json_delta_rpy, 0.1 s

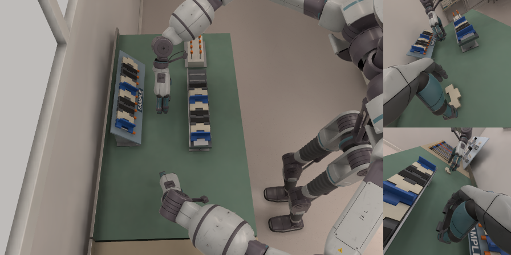R 727 -220 70, 1 1 -100, 15 99 1, 76, tips 22 10 153, 30 106 155, 6 107 154. L 693 219 63, 1 0 -100, -31 95 0, 94, tips 21 -1 153, 30 -115 155, 5 -115 154. Base. Camera 649 669 1282, -3 -53 -85, -100 3 1

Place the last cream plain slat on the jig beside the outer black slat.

{"right": {"position": {"x": -5.9, "y": -4.4, "z": 7.8}, "rotation": {"roll": 0.1, "pitch": -0.2, "yaw": -4.0}, "grip": 0.51}}
